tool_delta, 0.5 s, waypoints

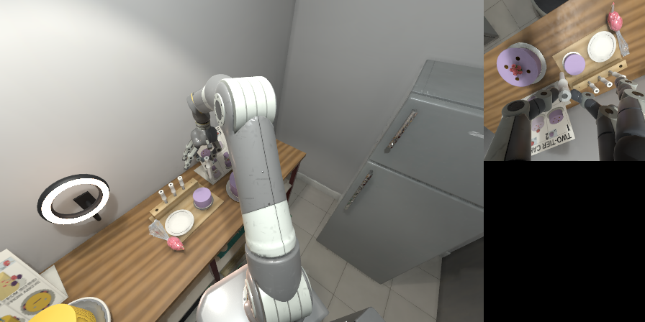R -166 620 651, -5 100 -2, -94 -5 -33, 18, tips 0 -22 175, 30 99 175, 0 20 177, -30 99 175. Base. Camera 962, 0 70 71, 100 0 0

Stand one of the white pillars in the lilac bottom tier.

R494311516500500500485t500510497i500500500m500484494r500500500 B500500500
